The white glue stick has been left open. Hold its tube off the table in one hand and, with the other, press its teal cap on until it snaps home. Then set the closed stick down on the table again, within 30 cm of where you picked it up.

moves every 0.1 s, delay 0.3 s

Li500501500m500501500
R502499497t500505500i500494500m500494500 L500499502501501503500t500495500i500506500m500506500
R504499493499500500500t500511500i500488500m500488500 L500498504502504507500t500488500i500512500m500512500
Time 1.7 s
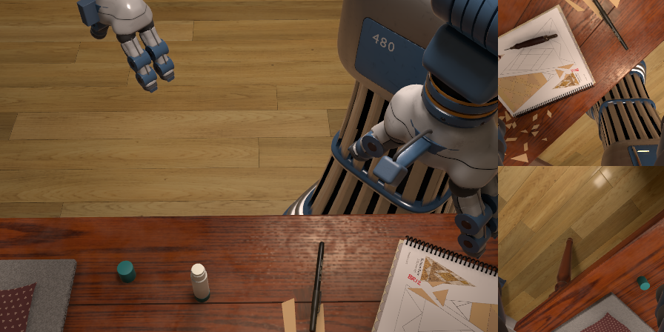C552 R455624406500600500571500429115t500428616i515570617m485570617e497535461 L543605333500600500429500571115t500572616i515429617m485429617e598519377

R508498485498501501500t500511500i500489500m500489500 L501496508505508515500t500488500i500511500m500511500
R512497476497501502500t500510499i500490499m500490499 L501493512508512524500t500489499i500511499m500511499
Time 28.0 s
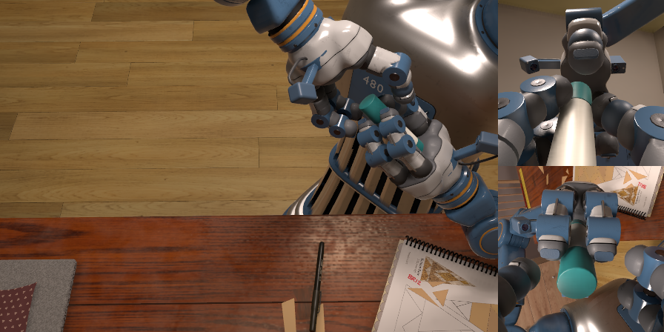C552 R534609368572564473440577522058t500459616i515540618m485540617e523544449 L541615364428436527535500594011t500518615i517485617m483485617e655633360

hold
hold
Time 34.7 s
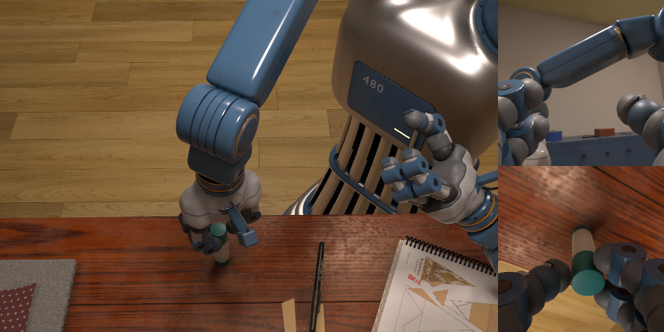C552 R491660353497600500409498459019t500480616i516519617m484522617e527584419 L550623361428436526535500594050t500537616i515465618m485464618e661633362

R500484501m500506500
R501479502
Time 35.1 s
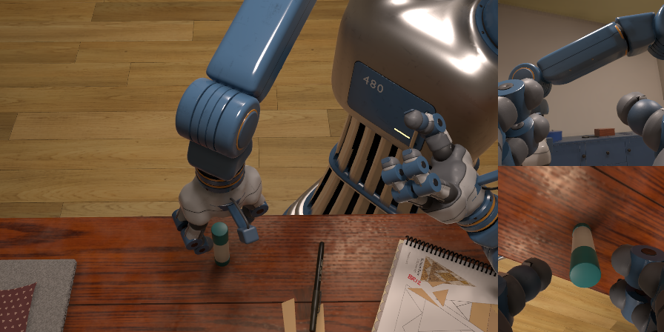C552 R491656353497600500409498459047t500465616i515533617m485535617e527582420 L550623361428436526535500594050t500537616i515465618m485464618e661633362

R504475506
R503482507
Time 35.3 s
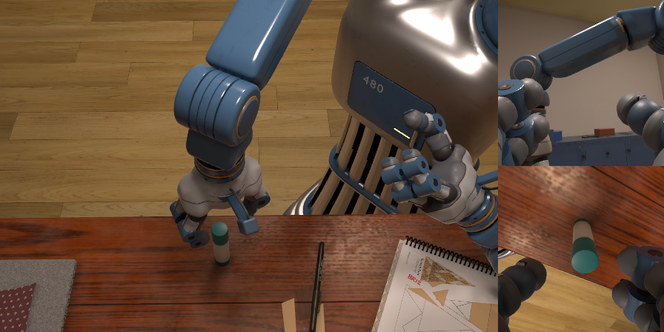C552 R491650354497600500409498459050t500463616i515535617m485535617e528578421 L550623361428436527535500594050t500537616i515465618m485464618e661633362

R503489505
R502495503
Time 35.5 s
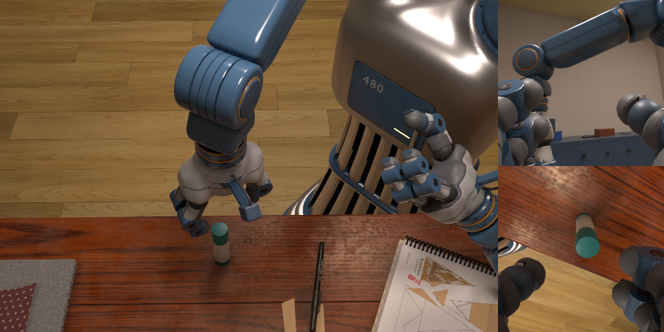C552 R492645355497600500409497459050t500463616i515536617m485535617e528573422 L550623361428436527535500594050t500537616i515465618m485464618e661633362

hold
hold
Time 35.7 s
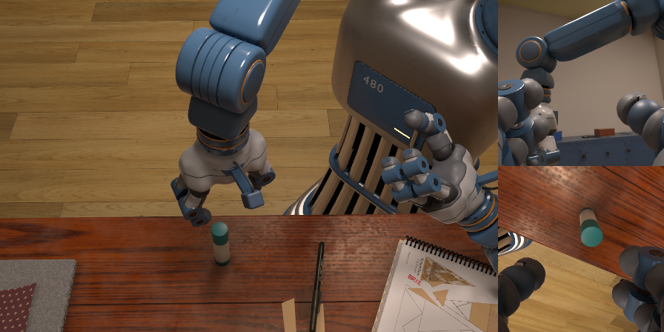C552 R492642356497600500409497459050t500463616i515536617m485535617e529570423 L550623361428436527535500594050t500537616i515465618m485464618e661633362

hold
hold
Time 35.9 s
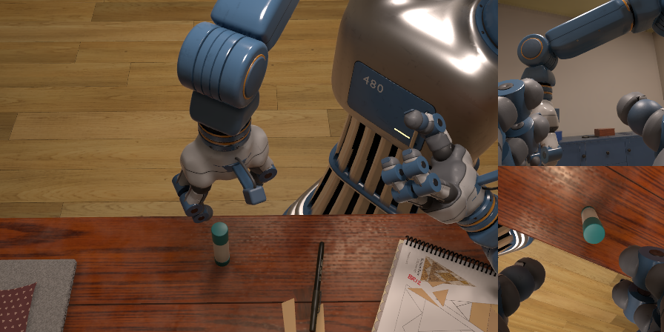C552 R493642357497600500409498459050t500463616i515536617m485535617e529570424 L550623361428436526535500594050t500537616i515465618m485464618e661633362

hold
hold
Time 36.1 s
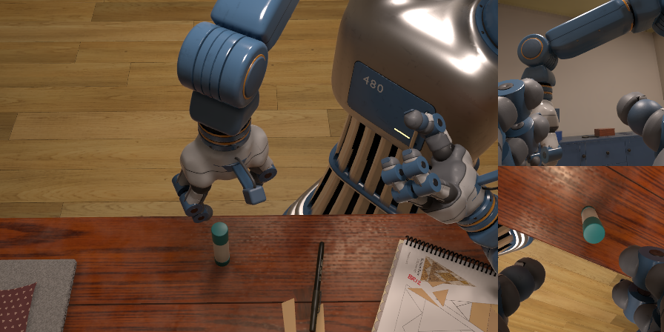C552 R493642357497600500409498459050t500463616i515536617m485535617e529570424 L550623361428436526535500594050t500537616i515465618m485464618e661633362

hold
hold
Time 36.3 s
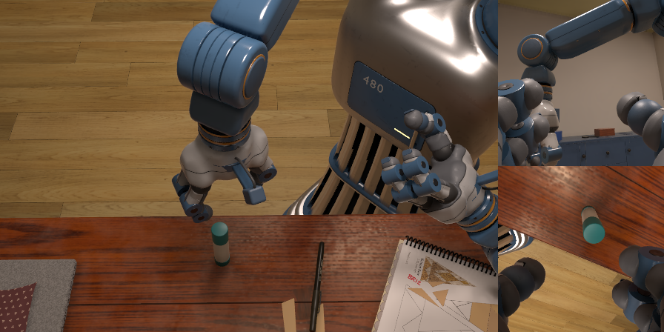C552 R493642357497600500409498459050t500463616i515536617m485535617e529570424 L550623361428436526535500594050t500537616i515465618m485464618e661633362

hold
hold
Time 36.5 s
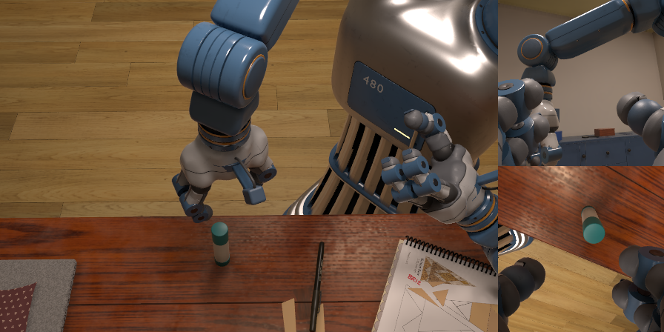C552 R493642357497600500409498459050t500463616i515536617m485535617e529570424 L550623361428436526535500594050t500537616i515465618m485464618e661633362

hold
hold
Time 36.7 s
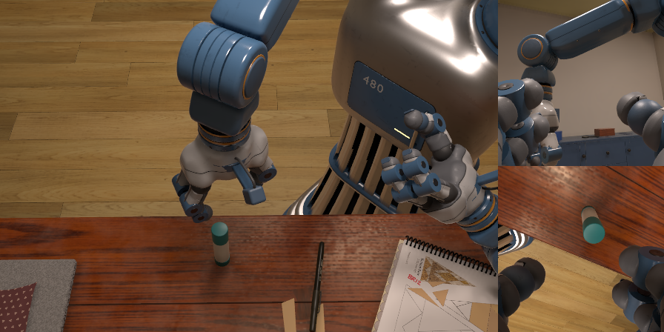C552 R493642357497600500409498459050t500463616i515536617m485535617e529570424 L550623361428436526535500594050t500537616i515465618m485464618e661633362

done
